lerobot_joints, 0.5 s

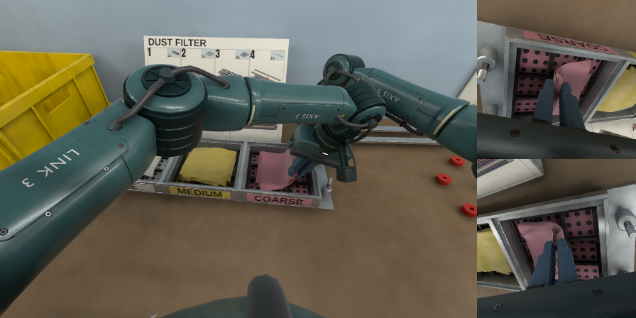R joints 82 22 -80 60 -85 80 38, 594 -90 78, 1 32 -95, -2 -95 -32, 5. L joints 94 -18 -105 52 -93 93 -110, 498 -89 75, 17 32 -93, -3 95 32, 9. Torso joints 271. Base. Head 6 43. Camera 112 8 464, 73 7 -68, 10 -100 0
{"right_j1.pos": 81.9, "right_j2.pos": 21.6, "right_j3.pos": -80.4, "right_j4.pos": 60.2, "right_j5.pos": -85.2, "right_j6.pos": 80.2, "right_j7.pos": 37.9, "right_grip.pos": 5, "left_j1.pos": 93.8, "left_j2.pos": -18.2, "left_j3.pos": -105.1, "left_j4.pos": 52.2, "left_j5.pos": -92.6, "left_j6.pos": 93.5, "left_j7.pos": -110.3, "left_grip.pos": 8, "t1.pos": 271.2, "forward.pos": 0.0, "left.pos": 0.0, "turn_left.pos": 0.0, "pan.pos": 5.6, "tilt.pos": 43.0}

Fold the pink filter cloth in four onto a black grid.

{"right_j1.pos": 81.1, "right_j2.pos": 22.1, "right_j3.pos": -81.0, "right_j4.pos": 60.2, "right_j5.pos": -85.9, "right_j6.pos": 79.7, "right_j7.pos": 37.4, "right_grip.pos": 7, "left_j1.pos": 92.2, "left_j2.pos": -19.6, "left_j3.pos": -105.6, "left_j4.pos": 49.8, "left_j5.pos": -93.1, "left_j6.pos": 92.3, "left_j7.pos": -110.9, "left_grip.pos": 5, "t1.pos": 271.2, "forward.pos": 0.0, "left.pos": 0.3, "turn_left.pos": 0.0, "pan.pos": 5.6, "tilt.pos": 43.0}
